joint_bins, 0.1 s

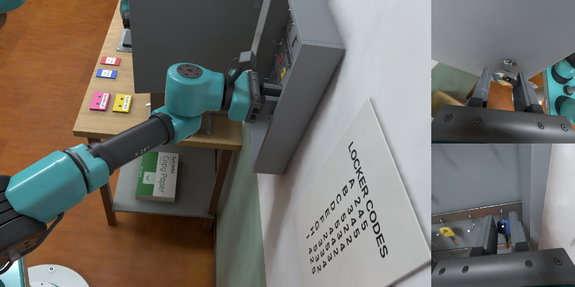R joints -19 27 80 -115 48 -79, 783 -200 586, 91 -41 -4, -41 -91 0, 22. L joints -14 25 53 36 92 -73, 615 136 524, -1 -84 -55, -100 2 0, 36. Camera 400 -579 1048, 35 53 -77, 90 -41 13

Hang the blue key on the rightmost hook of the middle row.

131 129 131 109 132 143 0 128 128 128 128 128 128 1
